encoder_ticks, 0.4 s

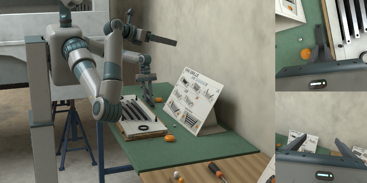R joints 11 65 57 142 -95 91 25, 436 -464 514, 95 15 -29, 17 -98 5, 128. L joints 61 42 -76 105 -102 74 -34, 566 137 21, -1 -32 -95, -100 5 -1, 25. Torso joints 815. Base. Camera -173 -1973 816, 29 90 -32, 95 -30 -1
2178,2791,2697,3661,966,3079,2327,128,2743,2520,1185,3240,887,2886,1660,25,815,0,0,2048

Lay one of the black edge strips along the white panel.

2177,2791,2697,3660,965,3079,2327,128,2788,2492,1210,3358,853,2950,1945,14,815,0,0,2048
